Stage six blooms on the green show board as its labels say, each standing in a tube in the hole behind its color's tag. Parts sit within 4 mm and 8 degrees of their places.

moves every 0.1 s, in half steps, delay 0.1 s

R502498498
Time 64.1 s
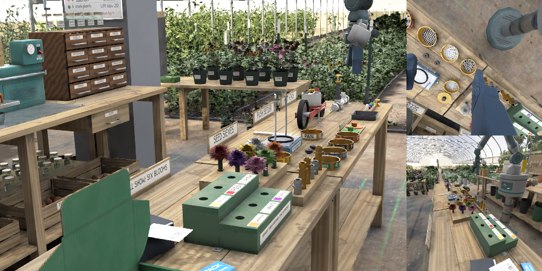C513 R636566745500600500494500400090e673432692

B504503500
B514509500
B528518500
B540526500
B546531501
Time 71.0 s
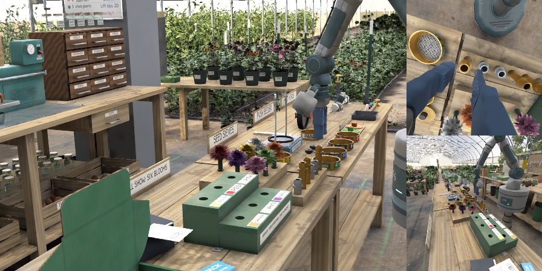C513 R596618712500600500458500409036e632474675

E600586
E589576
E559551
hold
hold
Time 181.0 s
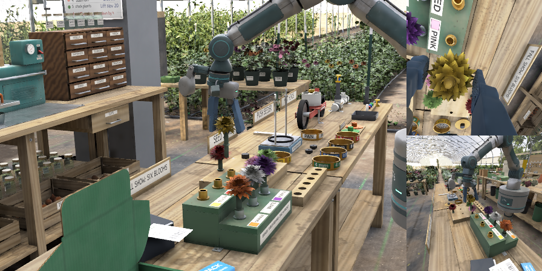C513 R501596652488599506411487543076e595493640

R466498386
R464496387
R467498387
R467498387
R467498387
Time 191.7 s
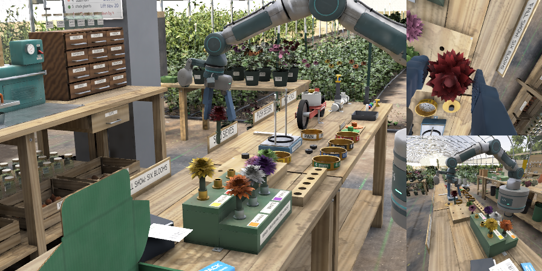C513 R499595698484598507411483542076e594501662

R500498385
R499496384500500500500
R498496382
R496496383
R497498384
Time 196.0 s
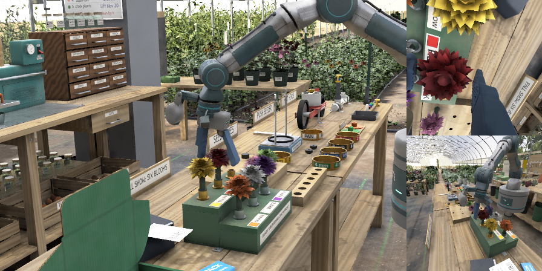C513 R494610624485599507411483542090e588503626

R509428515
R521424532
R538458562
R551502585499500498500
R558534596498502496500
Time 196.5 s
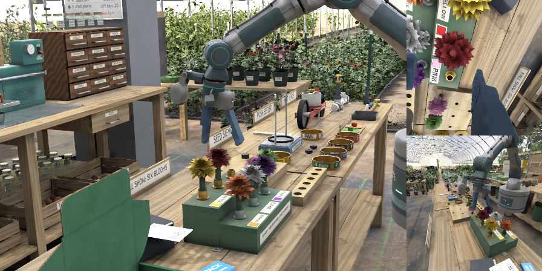C513 R499599633485599507411483542090e594494630

R557538595498502496500
R559538594500500496500
R558536594500500496500
R558536594
R558536594499500498500
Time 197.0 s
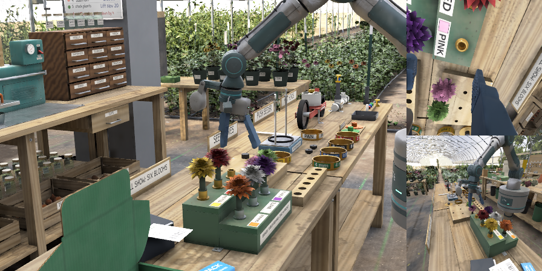C513 R513609657488599506411486543090e597490642

R559536592498500496500
R553534585
R543528568
R530518545
R517508523
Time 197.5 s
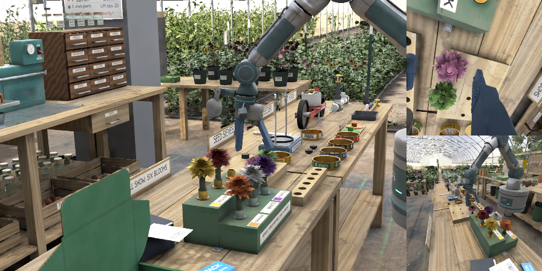C513 R526618679489599505410488543090e600490655

hold
hold
hold
hold
R501496497
hold
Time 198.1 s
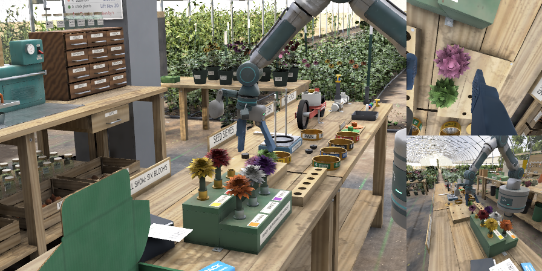C513 R526618680489599505410488543090e600490656

R500496496
hold
hold
hold
R504516500499500498500
R506538499
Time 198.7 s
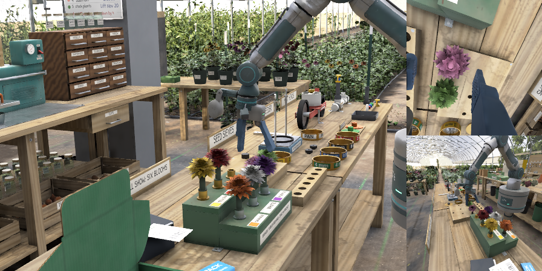C513 R526618679489599505410488543090e600491656

R506562499
R504566498
R504556498
R502538499
R502518499
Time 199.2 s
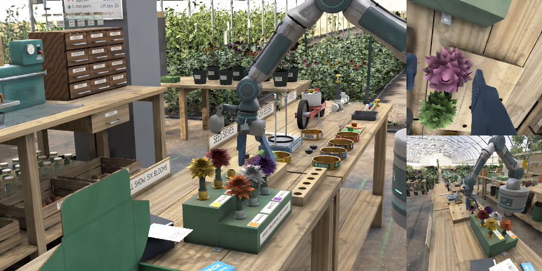C513 R526633679491599505410489543090e594499658

R500504500501500502485
R505502497
R513500494
R513500494
hold
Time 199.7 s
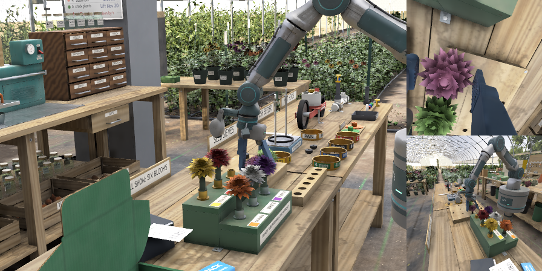C513 R528634679490599505410489543083e594498657

hold
hold
hold
hold
hold
R500484500
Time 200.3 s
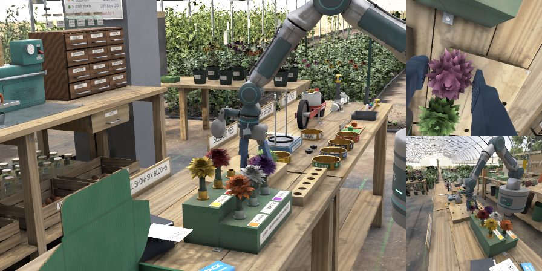C513 R528634679491599505410490543076e594499657

R500464500
R501434497
R501412497
R501396497
R501388497
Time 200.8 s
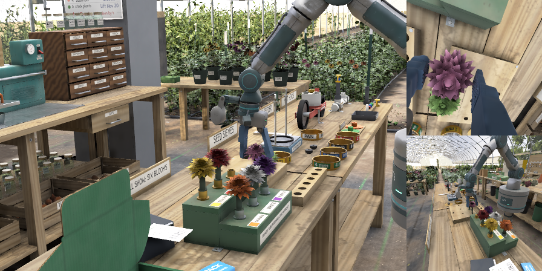C513 R528621679490599505410488543076e599492656

R497384495
R490390485
R472422456
R452460423
R440488402
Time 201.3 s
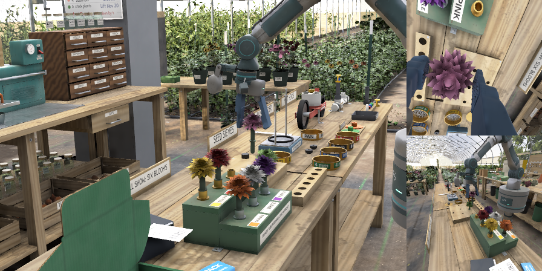C513 R524597673490599505410488543076e608481651

R437496399499500498500
R441500404
R445500411
R459508433
R475514457
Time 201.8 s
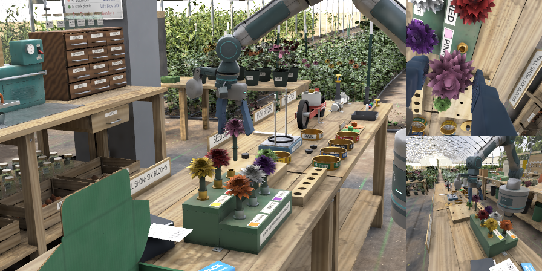C513 R509597650491599505410490543076e599488640

R491512480
hold
hold
hold
hold
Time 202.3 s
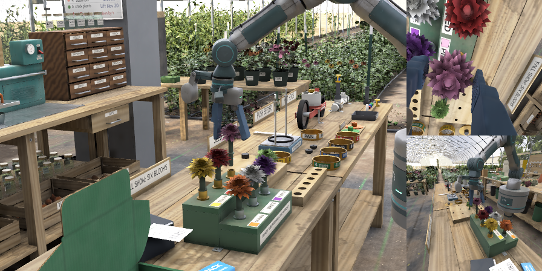C513 R506599646491599505410489543076e597491638

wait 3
R503498501
hold
hold
R503506501
R504516503
R505524502
R504526500
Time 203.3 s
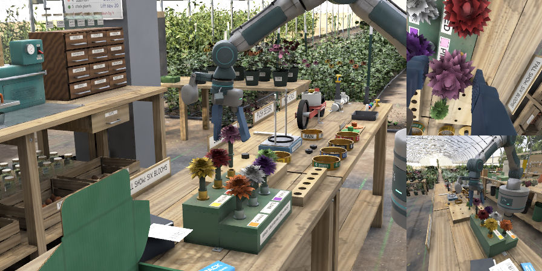C513 R506601646490599505410489543076e596492638

R504534498
R502540499
R502538499
R502528499500500500514
R500514500
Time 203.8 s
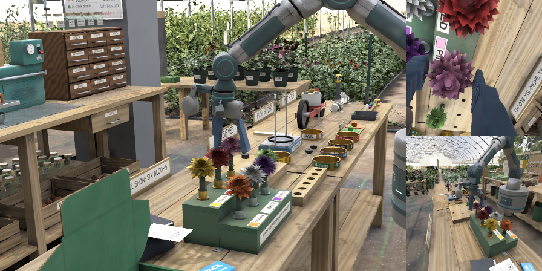C513 R506611646491599505410490543076e592496638

R496502502
R492498506
R490498507
R492498506
hold
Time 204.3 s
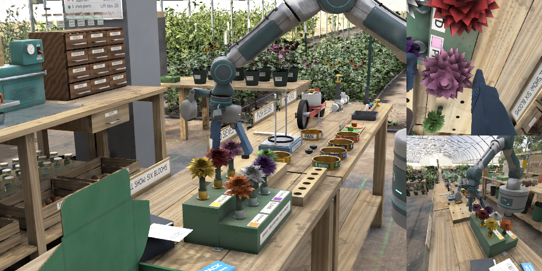C513 R505612647491599505410490543090e591498639

hold
hold
R502476499
R502452499
R502418499
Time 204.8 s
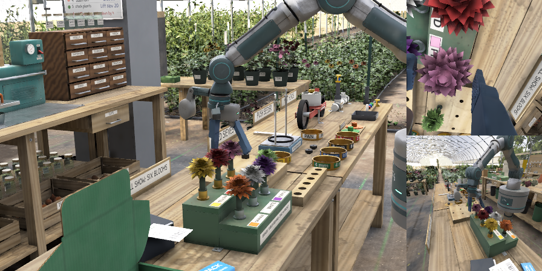C513 R504608647491599505410490543090e592496639

R502400499
R500386500
R502392499
R502414499
R502440499
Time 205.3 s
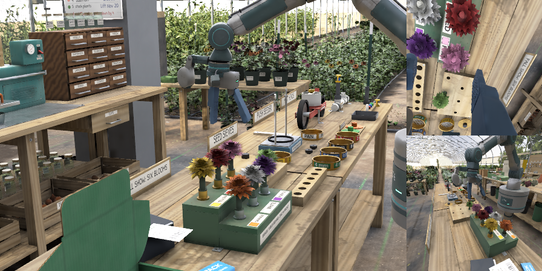C513 R504583647490599505410489543090e600487638

R500468500
hold
R503498501
hold
hold
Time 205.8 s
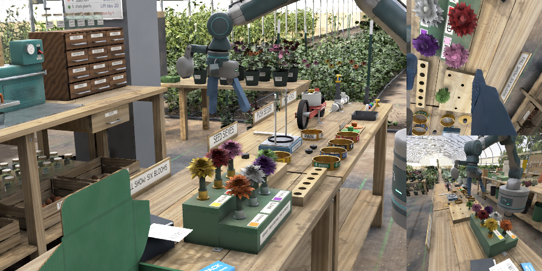C513 R504580647491599505410490543090e600487638

hold
hold
hold
hold
hold
